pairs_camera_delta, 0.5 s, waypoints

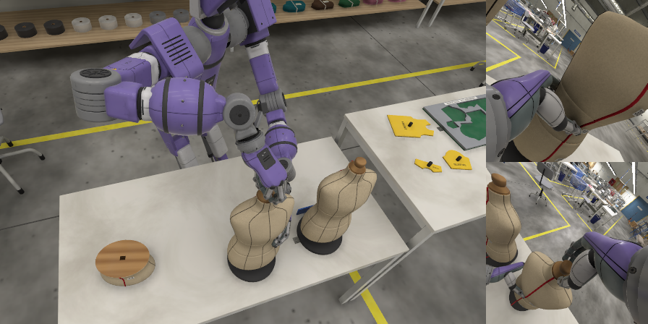R 58 69 772, -9 63 77, 71 58 -39, 35, tips 15 21 124, 24 72 125, 6 71 125, -10 40 64. L 62 205 967, -75 62 -24, -65 -62 44, 88, tips 15 0 125, 20 -105 124, 4 -102 126, -13 -104 122. Base. Camera 1788, 7 -63 -78

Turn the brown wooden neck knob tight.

R: position x=+0 y=+0 z=-1 rotation rx=+4.4 ry=-33.9 rz=-42.4 thumb thumb_x=+0 thumb_y=-1 thumb_z=+0 index index_x=+0 index_y=-1 index_z=+0 middle middle_x=+0 middle_y=+0 middle_z=+0 ring ring_x=+0 ring_y=+0 ring_z=+2 | L: position x=+0 y=+1 z=+0 rotation rx=+0.1 ry=-0.1 rz=-0.1 grip=-14 thumb thumb_x=+2 thumb_y=-35 thumb_z=-2 index index_x=+2 index_y=+9 index_z=+3 middle middle_x=-1 middle_y=+10 middle_z=+1 ring ring_x=+0 ring_y=+4 ring_z=+1 | base forward=+0 left=+0 turn_left=+0.0
